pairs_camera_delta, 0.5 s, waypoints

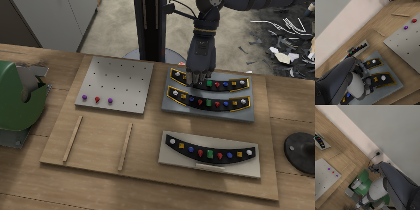R -325 -236 415, 0 50 87, 0 87 -50, 96, tips 15 -12 123, 21 106 124, 4 106 125, -13 107 122, -28 104 102. L 100 -80 658, 1 49 87, 17 -86 48, 8, tips 17 -31 106, 18 -63 108, 7 -44 72, -10 -41 63, -22 -40 56. Camera 585, 0 -50 -87

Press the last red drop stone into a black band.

R: position x=-1 y=+1 z=+0 | L: position x=-185 y=+28 z=-29 rotation rx=-0.5 ry=+0.0 rz=-0.2 grip=+1 thumb thumb_x=+0 thumb_y=+1 thumb_z=+0 index index_x=+0 index_y=+0 index_z=+0 middle middle_x=+0 middle_y=+0 middle_z=+1 ring ring_x=+0 ring_y=+1 ring_z=+3 little little_x=+1 little_y=+1 little_z=+3
